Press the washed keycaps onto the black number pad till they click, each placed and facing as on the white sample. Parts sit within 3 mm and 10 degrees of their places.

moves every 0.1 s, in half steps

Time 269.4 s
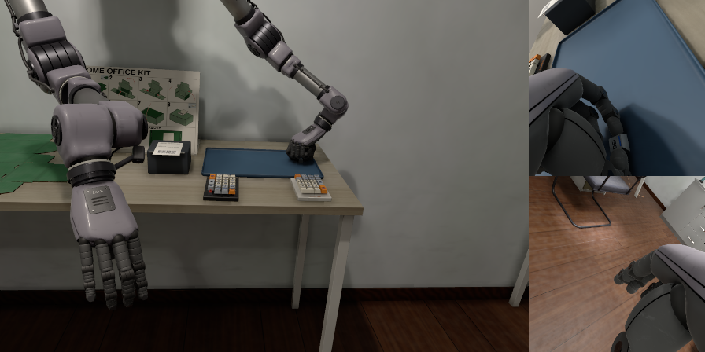C522 R453591373500600500557500418096t515488623i526605624m505606625r484606622l460602603e396530459 L539613569500600500595500531004t516468609i522441610m505457574r489460566l473463559e501516578

Lt500501499i500501499
Lt500500499i500501498m500500498r500500499l500500499
Lt500497499i500503499m500500497r500500498l500500498
Lr500500497
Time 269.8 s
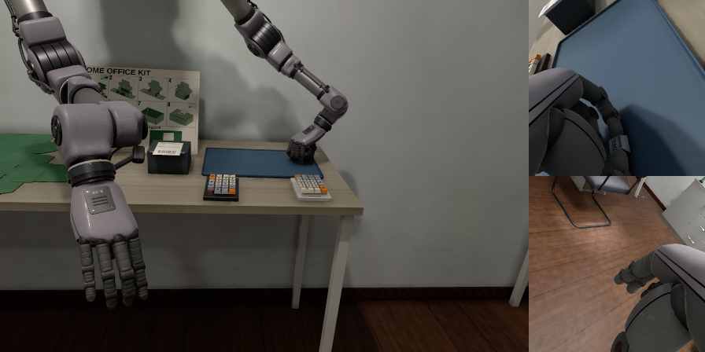C522 R453591373500600500557500418096t515488623i526605624m505606625r484606622l460602603e396530459 L539613569500600500595500531005t515469608i522442610m505456572r489460565l473462558e501516578

Lm500500498l500499498
L500496498t501498499
L499476496
L493454489
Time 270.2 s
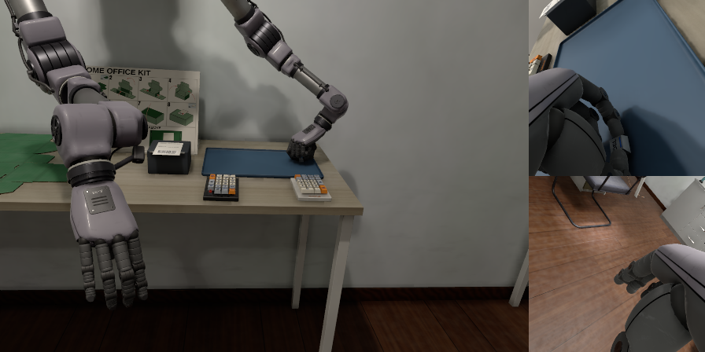C522 R453591372500600500557500418096t515488623i526605624m505606625r484606622l460602603e396530459 L539611568500600500595500531004t516469609i522443611m505456571r489460563l473462557e501514581

L469446464500502500500
L440452432
L416472407499502502500
L412490400499502502500
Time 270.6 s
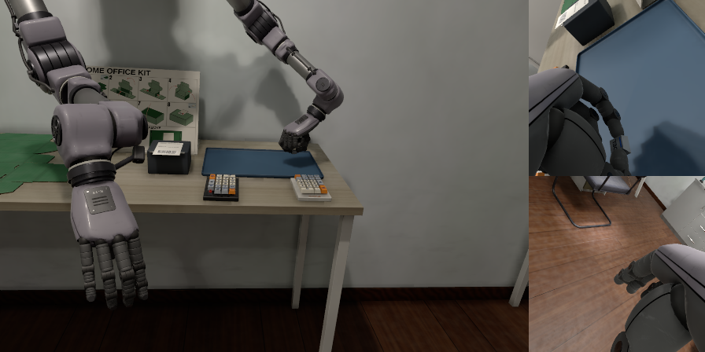C522 R453591373500600500557500418096t515488623i526605624m505606625r484606622l460602603e396530459 L529602556501600501595499530004t516469608i522443611m505456571r489460563l473462557e498507594

L411500396
L411500398498502500500
L411500398
L413500398498504500500
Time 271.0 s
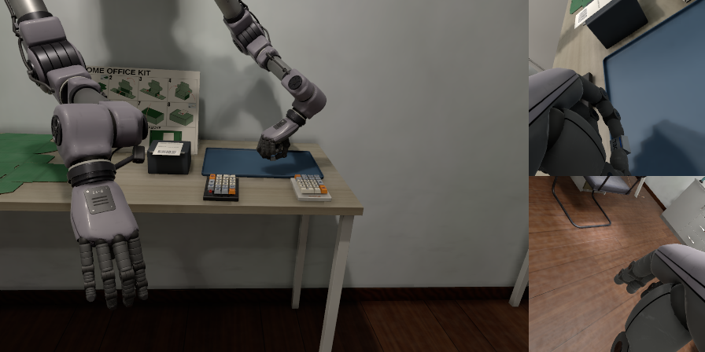C522 R453591373500600500557500418096t515488623i526605624m505606625r484606622l460602603e396530459 L511602535501600500596499528004t516469608i522443610m505456571r489460563l473462557e487517591

L413500398
L413500398500502500500
L413500396500502500500
L416500399
